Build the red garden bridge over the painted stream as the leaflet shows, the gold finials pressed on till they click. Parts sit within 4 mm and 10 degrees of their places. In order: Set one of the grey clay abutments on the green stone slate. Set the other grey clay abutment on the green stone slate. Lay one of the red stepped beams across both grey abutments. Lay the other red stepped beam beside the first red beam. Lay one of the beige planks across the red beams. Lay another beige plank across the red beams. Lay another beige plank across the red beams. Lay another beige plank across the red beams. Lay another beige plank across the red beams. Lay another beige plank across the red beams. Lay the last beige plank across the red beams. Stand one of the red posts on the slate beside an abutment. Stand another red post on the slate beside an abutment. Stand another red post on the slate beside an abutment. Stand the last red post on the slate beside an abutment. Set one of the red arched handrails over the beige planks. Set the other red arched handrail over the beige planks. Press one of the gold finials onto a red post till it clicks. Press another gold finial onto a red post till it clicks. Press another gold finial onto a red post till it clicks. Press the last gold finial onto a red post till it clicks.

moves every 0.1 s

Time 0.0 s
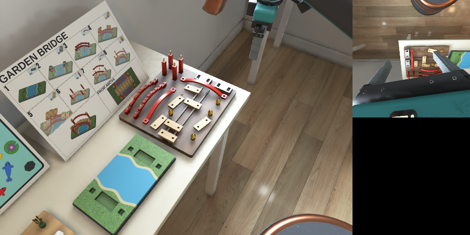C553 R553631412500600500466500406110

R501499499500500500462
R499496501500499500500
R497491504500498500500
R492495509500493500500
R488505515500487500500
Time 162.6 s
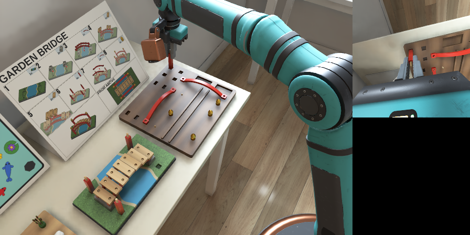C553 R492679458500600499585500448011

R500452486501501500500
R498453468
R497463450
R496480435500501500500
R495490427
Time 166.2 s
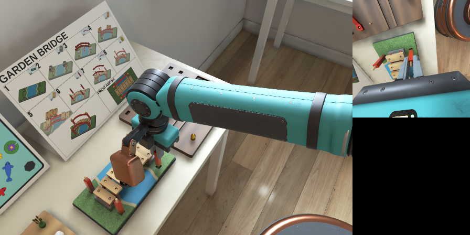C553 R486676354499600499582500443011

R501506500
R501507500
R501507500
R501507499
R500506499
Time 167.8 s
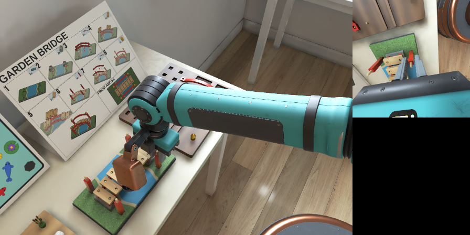C553 R486681354500600500583500445020

R501475503
R502463509
R502461524
R502468542
R502481558500499500500
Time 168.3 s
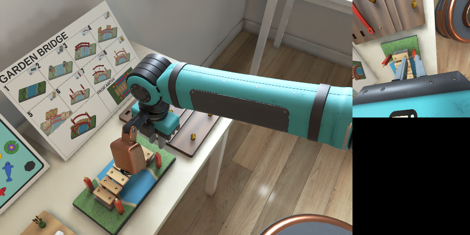C553 R486668360499600500583501445020

R503492567
R504497569500499500506
R504499569501499500500
R503499569501499500500
R503499569501498499500
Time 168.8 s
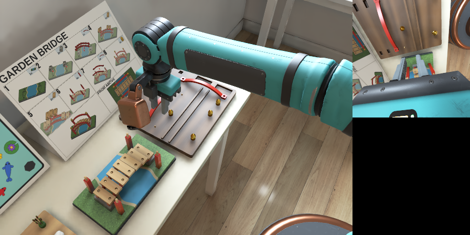C553 R486667388499600499584500446026

R503503566
R503508562
R503517552501499500500
R502525540
R502530526
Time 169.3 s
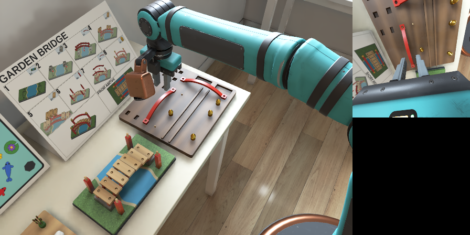C553 R487671412500600499585500447026

R501531515
R501527507
R501522502
R501514499
R500508499
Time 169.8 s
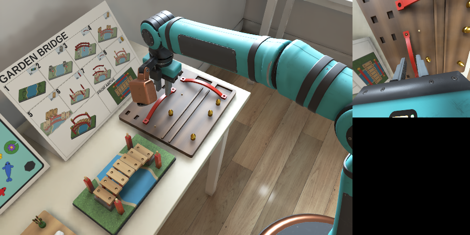C553 R487682416500600500585500448026

R500504499
hold
hold
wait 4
R500498498
hold
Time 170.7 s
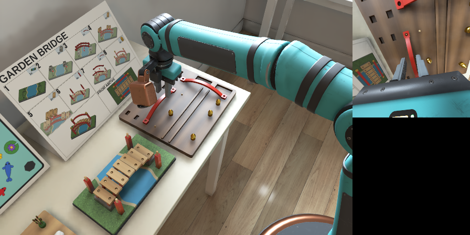C553 R487684416500600500585500448026

hold
R501501499
R501504499
R501510499
R501513498
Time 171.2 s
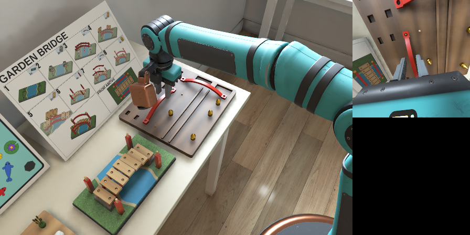C553 R487686416500600500585500448026

R501513499
R500510499
hold
hold
hold
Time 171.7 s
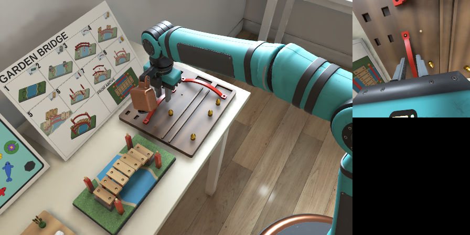C553 R487689416500600500585500448026

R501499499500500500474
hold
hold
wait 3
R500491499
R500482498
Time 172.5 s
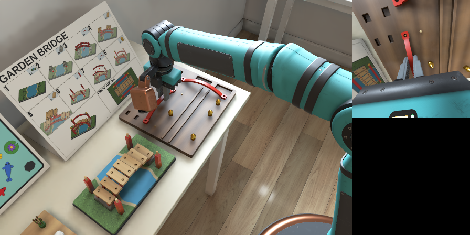C553 R487689416500600500585500448011

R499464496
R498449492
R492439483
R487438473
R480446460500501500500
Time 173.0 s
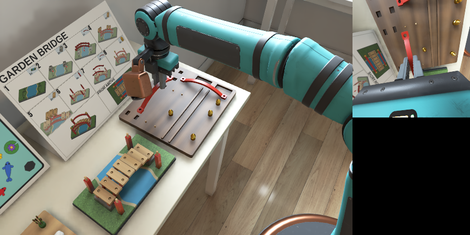C553 R484668411500600500585500447011

R474456450
R470469442500501500500
R467481437500501500500
R466491434
R466496434
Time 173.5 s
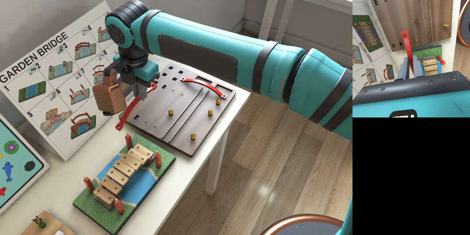C553 R472658387500600501584500446011

R467499435499501500500
R469501439
R471504444
R475505451499501501500
R479508459
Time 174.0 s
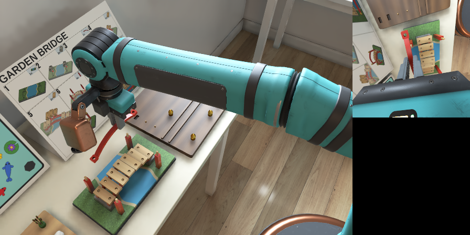C553 R460659363500600500583500445011

R483510467
R489513478
R494513487500500500500
R498510495
R500506498
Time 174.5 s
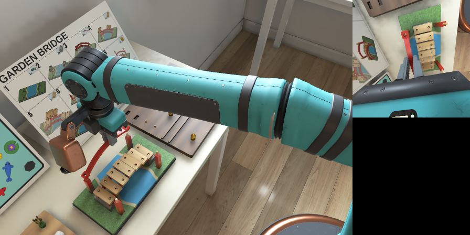C553 R456664356500600500583500445011

hold
hold
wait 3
R501502500499500501500
R501504500498501502500
R501506500497501503500
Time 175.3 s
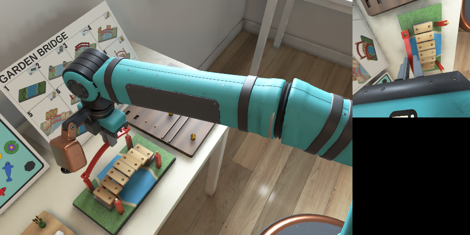C553 R456665356499600498583500445011

R501507500496501503500
R501508500
R501509500498500502500
R501509499
R501509499
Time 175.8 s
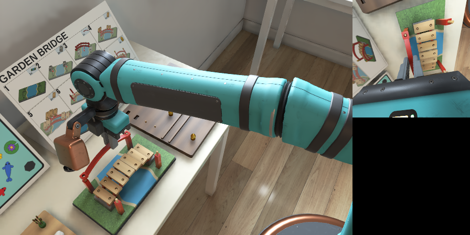C553 R456669356495600494583500444011

R501508499
R501507500
hold
hold
hold
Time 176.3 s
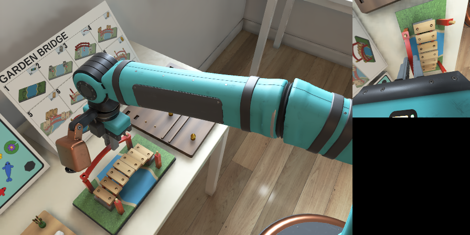C553 R456670356495600494583501444011

R500500500
R500494499
R501486499
R502480499
R502478499
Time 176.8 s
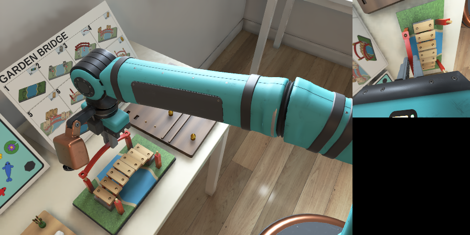C553 R456666356495600494583501444011

R501483500
R500490500
hold
hold
hold
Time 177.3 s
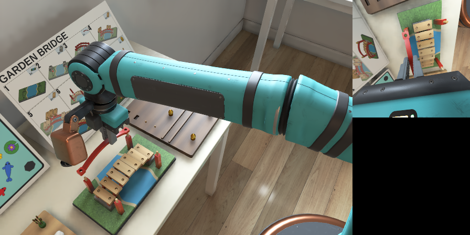C553 R456663356495600494583501444011

hold
hold
R501499500
hold
hold
R501501500502500499500
